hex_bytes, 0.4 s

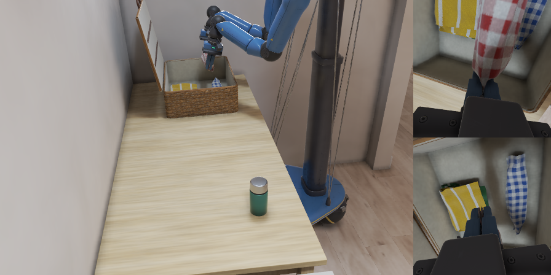R -50 704 2088, -26 96 -2, 96 26 8, 7. L -31 701 1860, -26 97 -2, 96 26 8, 7. Base. Camera 926, -3 52 86, 100 6 0

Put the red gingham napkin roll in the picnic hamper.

800800800800800800F43800800800800800800F548157547FA
